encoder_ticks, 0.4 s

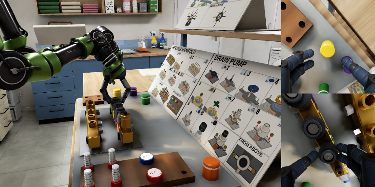R joints -43 19 85 -35 -84 -118, 510 95 91, -1 0 -100, -93 36 1, 35, tips 0 -28 145, 12 25 147, -12 25 147. L joints 12 8 102 -18 -74 -153, 553 359 108, 0 0 -100, 76 65 0, 54, tips 0 36 145, 12 -35 146, -12 -35 146. Torso joints 736. Base. Camera 404 -755 377, 23 93 -30, 97 -25 -2
1558,2259,3011,1647,1088,700,35,0,-28,145,12,25,147,-12,25,147,2188,2142,3203,1839,1208,313,54,0,36,145,12,-35,146,-12,-35,146,736,0,0,2048

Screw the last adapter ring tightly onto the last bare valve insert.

1607,2203,3091,1903,1283,222,31,0,-29,146,12,20,146,-12,19,147,2189,2143,3202,1839,1209,312,54,0,35,145,12,-35,146,-12,-35,146,736,0,0,2048
